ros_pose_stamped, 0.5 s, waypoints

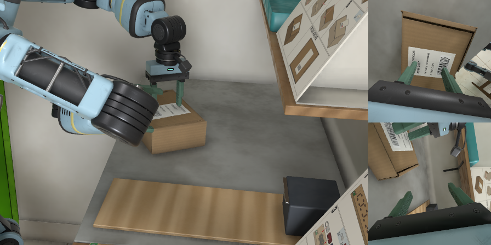R 444 -159 152, 98 2 -21, 21 1 98, 90. L 535 -3 97, 0 0 -100, -100 -1 0, 62. Base. Camera 78 -1292 694, 33 84 -43, 94 -35 4
right_pose: {position: {x: 0.4445, y: -0.1589, z: 0.1521}, orientation: {x: 0.544, y: 0.556, z: 0.448, w: 0.441}}
right_gripper: {position: 0.0903}
left_pose: {position: {x: 0.5349, y: -0.0033, z: 0.0968}, orientation: {x: 0.709, y: -0.705, z: 0.001, w: 0.001}}
left_gripper: {position: 0.0620}
base: {forward: 0.0000, left: 0.0000, turn_left: 0.000}

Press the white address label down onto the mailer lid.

right_pose: {position: {x: 0.4438, y: -0.1591, z: 0.1524}, orientation: {x: 0.544, y: 0.555, z: 0.448, w: 0.442}}
left_pose: {position: {x: 0.5167, y: 0.0578, z: 0.1613}, orientation: {x: 0.709, y: -0.704, z: 0.028, w: -0.023}}
left_gripper: {position: 0.1009}
